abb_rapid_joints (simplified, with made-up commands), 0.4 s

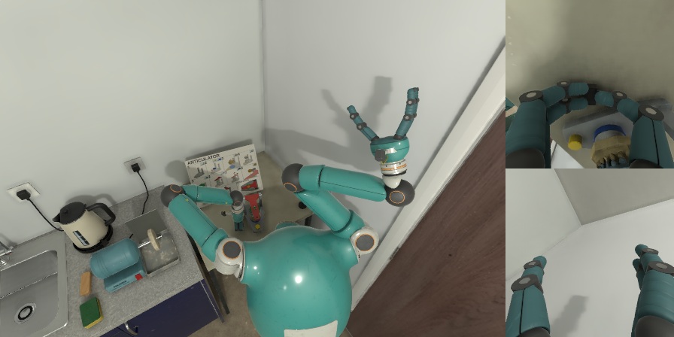R joints 159 -11 42 132 -32 -109 -12, 129 -207 1682, 63 14 77, -56 -61 57, 126, tips 0 -75 146, 12 74 147, -12 74 147. L joints 107 66 -111 126 -94 57 71, 362 190 861, 0 0 -100, 99 -15 0, 8, tips 0 15 129, 12 -10 131, -12 -10 130. Torso joints 469. Base. Camera -383 168 2045, 69 -6 -72, -14 -99 -5
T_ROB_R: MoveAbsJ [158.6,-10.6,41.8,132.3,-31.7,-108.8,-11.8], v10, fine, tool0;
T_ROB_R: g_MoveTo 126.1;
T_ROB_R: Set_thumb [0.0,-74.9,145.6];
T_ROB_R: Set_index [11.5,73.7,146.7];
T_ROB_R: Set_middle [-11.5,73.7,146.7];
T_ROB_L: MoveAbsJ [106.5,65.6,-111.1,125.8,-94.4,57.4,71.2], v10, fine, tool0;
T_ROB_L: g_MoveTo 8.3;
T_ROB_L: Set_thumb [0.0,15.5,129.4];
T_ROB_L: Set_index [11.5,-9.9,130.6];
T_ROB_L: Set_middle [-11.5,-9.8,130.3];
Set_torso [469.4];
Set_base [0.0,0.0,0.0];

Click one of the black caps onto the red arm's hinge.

T_ROB_R: MoveAbsJ [158.6,-10.6,41.7,132.2,-31.7,-108.7,-11.7], v10, fine, tool0;
T_ROB_R: Set_index [11.5,73.6,146.8];
T_ROB_R: Set_middle [-11.5,73.6,146.8];
T_ROB_L: MoveAbsJ [111.9,67.9,-110.2,127.2,-88.0,60.1,68.2], v100, fine, tool0;
T_ROB_L: g_MoveTo 0.0;
T_ROB_L: Set_thumb [0.0,10.3,127.4];
T_ROB_L: Set_index [11.5,-6.6,129.2];
T_ROB_L: Set_middle [-11.5,-5.9,128.5];
